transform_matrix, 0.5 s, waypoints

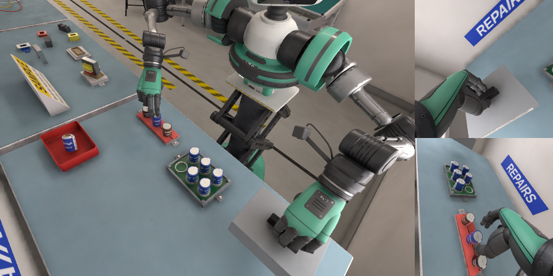R 451 -144 936, 1 0 -100, 73 68 1, 47, tips 15 16 124, 24 78 125, 7 78 126, -10 40 66, -21 39 59. L 526 400 1008, -1 1 -100, -100 3 1, 11, tips 16 -32 124, 21 -58 126, 4 -58 125, -12 -57 122, -28 -54 109. Base. Camera 785 361 1453, -53 -41 -74, -69 71 10
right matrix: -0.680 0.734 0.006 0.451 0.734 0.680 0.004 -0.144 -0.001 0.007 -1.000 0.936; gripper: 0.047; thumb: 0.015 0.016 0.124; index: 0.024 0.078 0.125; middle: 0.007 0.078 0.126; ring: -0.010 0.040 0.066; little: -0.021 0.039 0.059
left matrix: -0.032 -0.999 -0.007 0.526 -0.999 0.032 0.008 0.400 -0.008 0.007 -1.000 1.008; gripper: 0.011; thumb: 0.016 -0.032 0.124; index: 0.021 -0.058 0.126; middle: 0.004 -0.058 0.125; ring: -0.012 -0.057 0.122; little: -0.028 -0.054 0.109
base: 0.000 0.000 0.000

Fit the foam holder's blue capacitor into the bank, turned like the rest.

right matrix: -0.686 0.728 0.004 0.454 0.728 0.686 0.005 -0.146 0.001 0.006 -1.000 0.911; gripper: 0.046; thumb: 0.015 0.017 0.124; index: 0.024 0.076 0.125; middle: 0.007 0.077 0.126; little: -0.021 0.039 0.058
left matrix: -0.032 -0.999 -0.007 0.525 -0.999 0.032 0.009 0.400 -0.008 0.007 -1.000 1.009; gripper: 0.000; thumb: 0.017 -0.049 0.118; index: 0.021 -0.046 0.121; middle: 0.005 -0.053 0.123; ring: -0.012 -0.056 0.122
